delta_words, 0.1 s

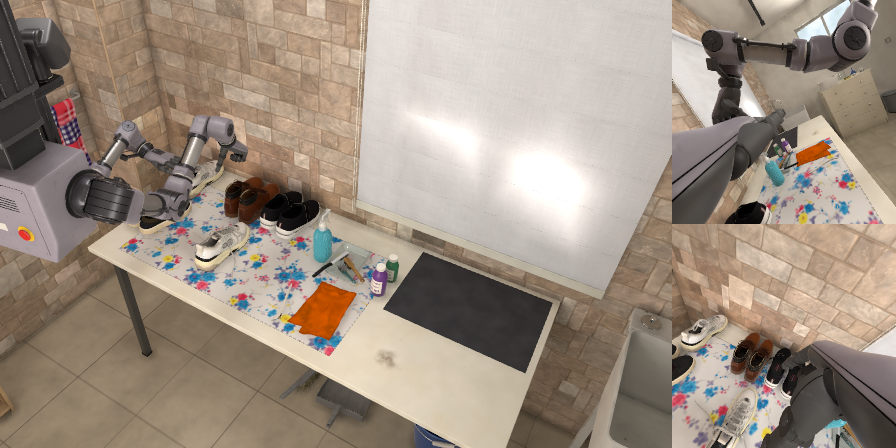R -374 1137 1703, -27 96 -3, 52 17 84, 72, tips 15 -12 123, 26 105 125, 5 44 74, -11 40 66, -27 38 59. L -583 1195 1658, 35 88 -30, -86 43 26, 28, tips 56 -104 74, 30 -140 101, 5 -153 102, -20 -145 97, -44 -122 85. Base. Camera 2333, 1 64 77, 100 -2 0

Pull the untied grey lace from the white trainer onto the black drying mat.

R down 21t500500500i500499500m500500501r500500500l500500500 L down 21 open 1i500498497r500500500l500500500 B500500500
